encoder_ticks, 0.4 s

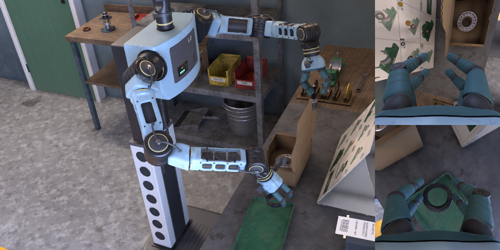R joints 42 47 -58 80 77 -59 50, 544 -223 69, 21 38 -90, 88 -48 0, 49, tips 19 -32 131, 19 33 131, -19 38 132, -19 -37 132. L joints 64 44 -56 91 75 -81 40, 574 175 261, 25 -31 -92, -97 -5 -25, 33, tips 19 25 131, 19 -24 131, -19 -24 131, -19 25 131. Torso joints 842. Base. Camera 908 -1330 1160, -44 71 -55, 88 45 -13
2531,2578,1389,2960,2920,1378,2616,49,19,-32,131,19,33,131,-19,38,132,-19,-37,132,2771,2548,1409,3085,2906,1121,2502,33,19,25,131,19,-24,131,-19,-24,131,-19,25,131,842,0,0,2048

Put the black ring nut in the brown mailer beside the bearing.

2524,2660,1391,3253,2768,1329,3048,50,19,-33,131,19,33,132,-19,20,129,-19,-20,129,2771,2548,1410,3084,2907,1120,2502,33,19,24,130,19,-24,131,-19,-24,131,-19,24,131,842,0,0,2048
